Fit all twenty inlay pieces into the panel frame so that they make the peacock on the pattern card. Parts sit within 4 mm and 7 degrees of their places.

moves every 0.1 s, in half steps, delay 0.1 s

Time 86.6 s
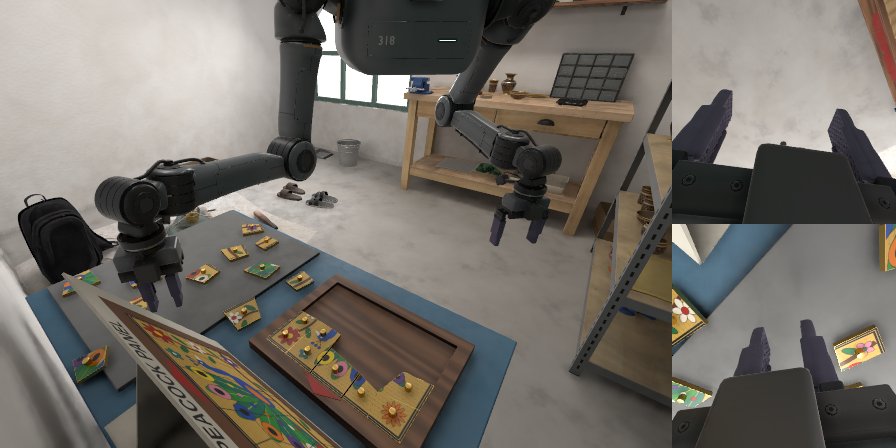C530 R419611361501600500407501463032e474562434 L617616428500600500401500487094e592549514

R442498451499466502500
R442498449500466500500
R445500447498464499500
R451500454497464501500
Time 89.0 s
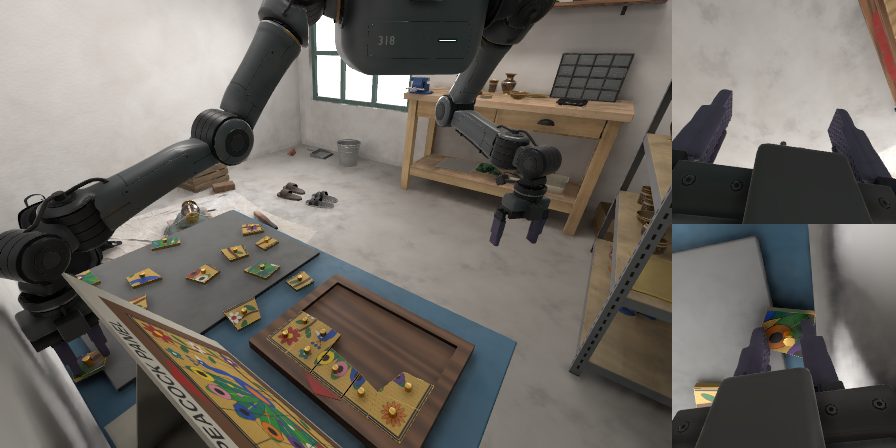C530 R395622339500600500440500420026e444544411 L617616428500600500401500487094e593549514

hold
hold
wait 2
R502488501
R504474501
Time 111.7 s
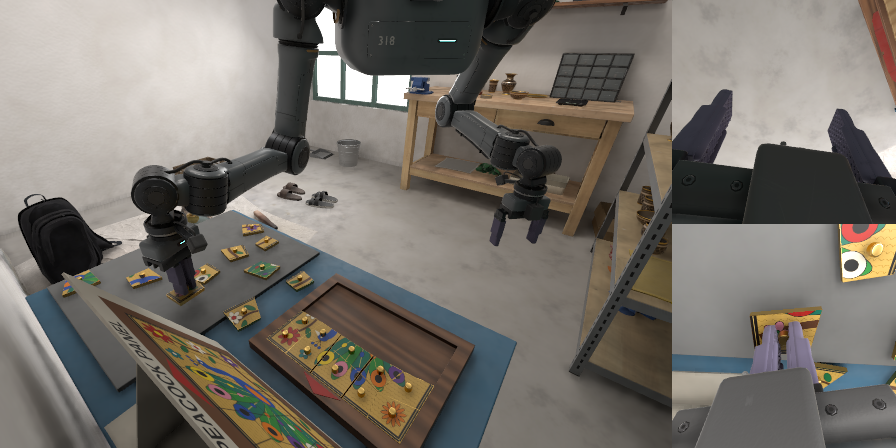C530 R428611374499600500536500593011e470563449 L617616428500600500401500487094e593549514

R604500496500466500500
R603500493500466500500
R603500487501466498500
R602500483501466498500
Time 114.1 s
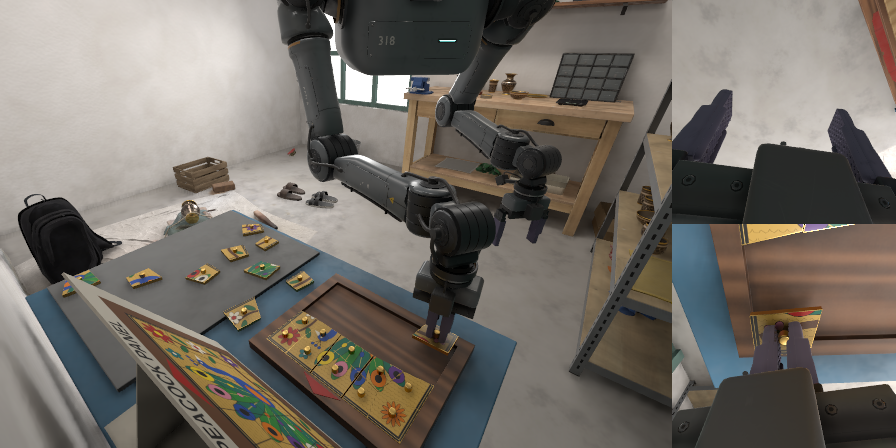C530 R546615349500600500413500549011e498559425 L617616428500600500401500487094e593549514

hold
R500508500
R501516498
R501520498
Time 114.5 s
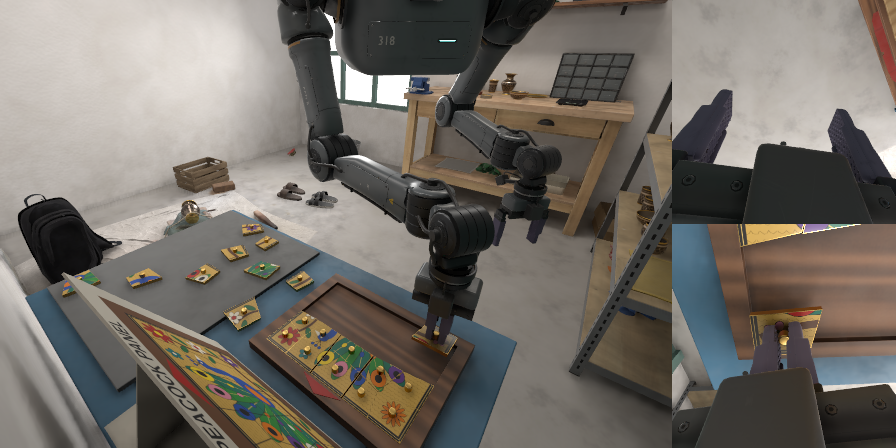C530 R546616349500600501413500549011e498559425 L617616428500600500401500487094e593549514

R500518500
R502516501
R506514500498500499518
hold
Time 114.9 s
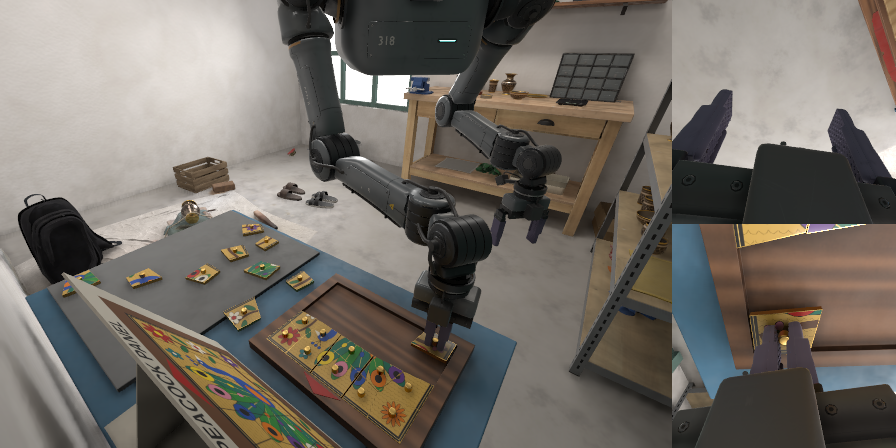C530 R546620349500600500413500549011e499558425 L617616428500600500401500487094e593549514

hold
hold
hold
hold
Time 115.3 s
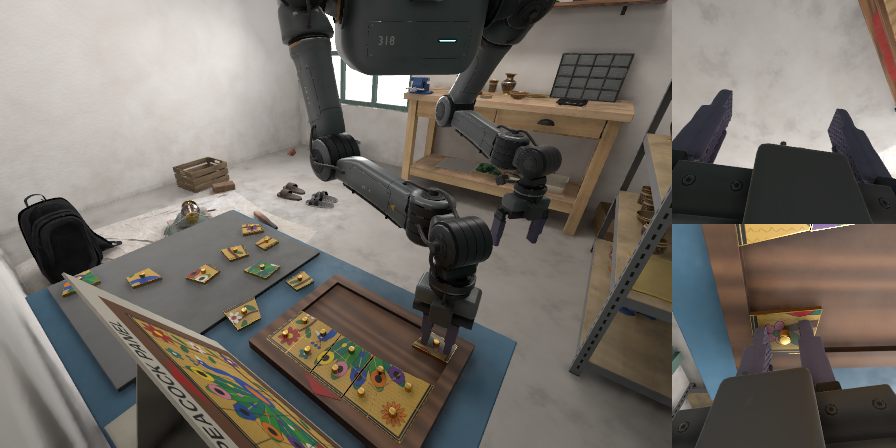C530 R547621349500600500413500549029e500558425 L617616428500600500401500487094e593549514

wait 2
R493476502
R481454506500498500500
R448454513500494500500
R415468522502488501500
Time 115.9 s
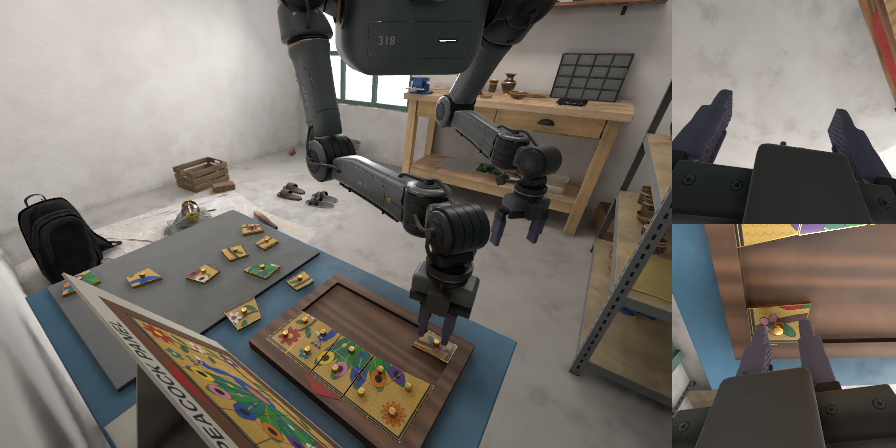C530 R544614349500600499412501548029e497559426 L617616428500600500401500487094e593549514

R396484527502482501500
R394494527500478500500
R394500527500476500500
R394500527502476501500
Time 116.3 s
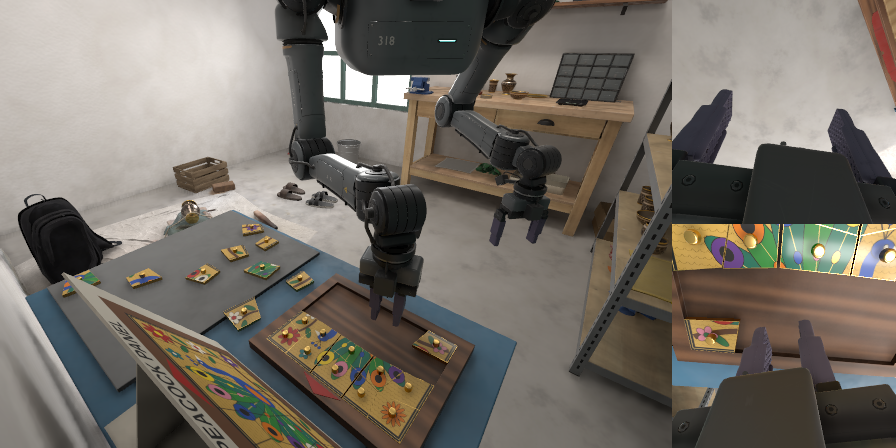C530 R521611355501600499406501535029e486563437 L617616428500600500401500487094e592549514

R394500527501476503500
R394502527499476502500
R394502527500478500500
R396500527502478501500
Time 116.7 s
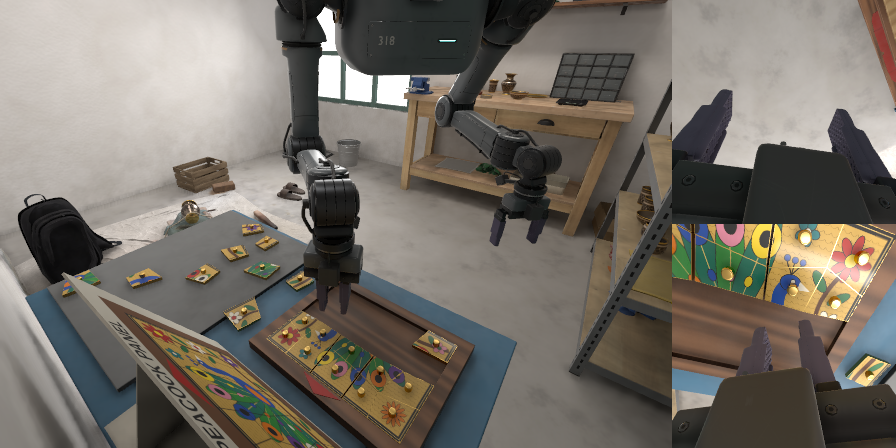C530 R497611362500600500401500517029e481564449 L617616428500600500401500487094e592549514

R397500526502476501500
R395500525500476500500
R394500527499476502500
R396500527499476502500
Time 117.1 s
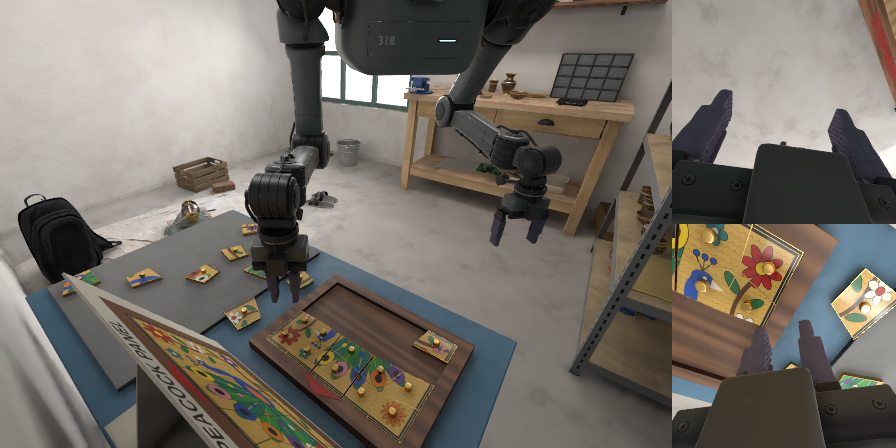C530 R474611368501600500400501499029e483564457 L617616428500600500401500487094e592549514

R399500524500478500500
R409502522500478500500
R428506516499480502500
R451508512501486503500
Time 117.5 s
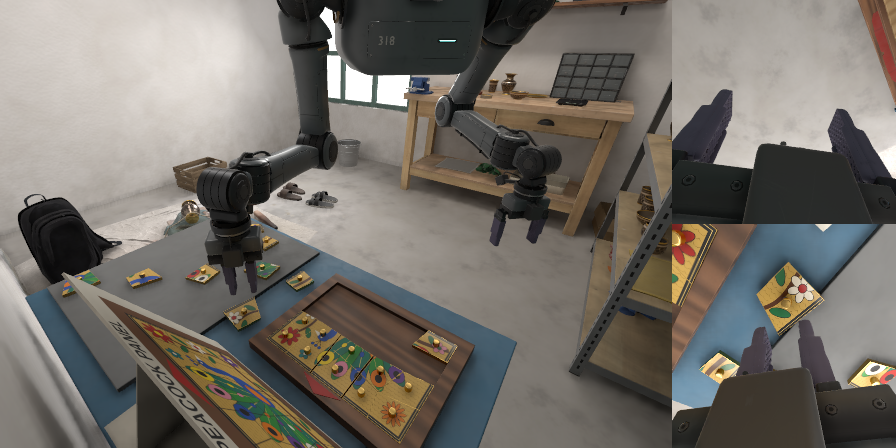C530 R453611374501600500402501482029e488564457 L617616428500600500401500487094e593549514

R476506506502492501500
hold
hold
R500500500
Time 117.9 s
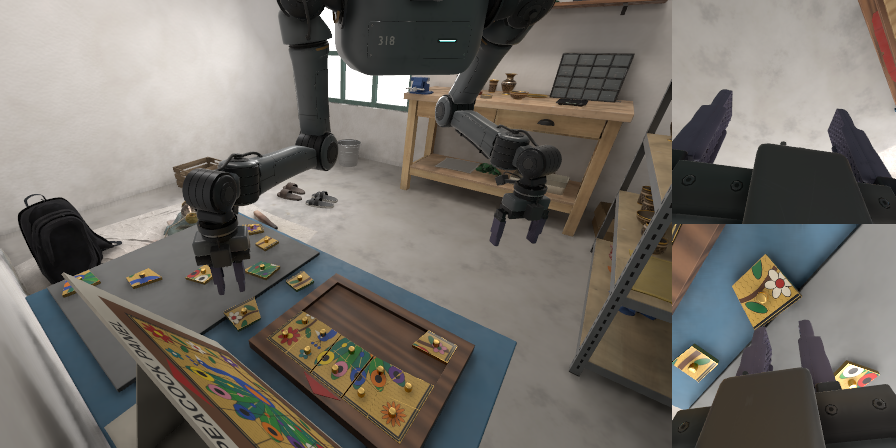C530 R448612375500600500403501476029e487564456 L617616428500600500401500487094e593549514

B500501499
B500508495
B501520486
B503534476
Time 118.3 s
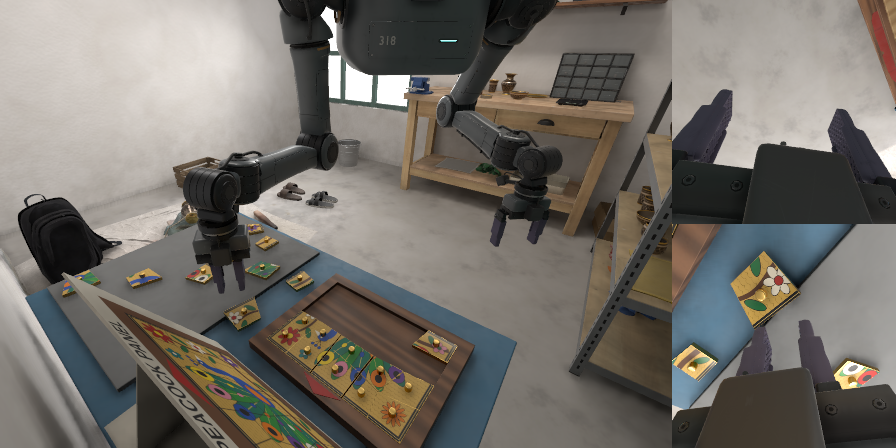C530 R448612376500600500403500477029e488564456 L617617427500600500401500488094e594549514

B504545467
B504554461
B505558458
B505558458
